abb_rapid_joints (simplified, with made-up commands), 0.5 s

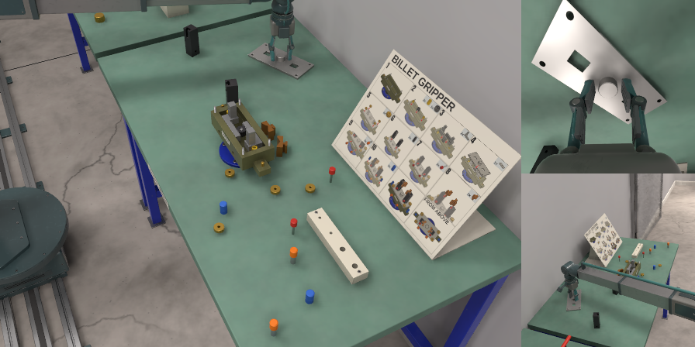R joints 16 86 261 271 0 -86 -85, 1001 -269 25, 0 0 -100, 93 -36 0, 40. Torso joints 678. Base. Camera 265 -1537 1027, 32 61 -73, 89 -46 0
MoveAbsJ [15.8,85.6,260.9,271.2,0.0,-85.7,-84.9], v10, fine, tool0;
g_MoveTo 39.8;
Set_torso [678.4];
Set_base [0.0,0.0,0.0];

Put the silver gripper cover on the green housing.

g_MoveTo 15.5;
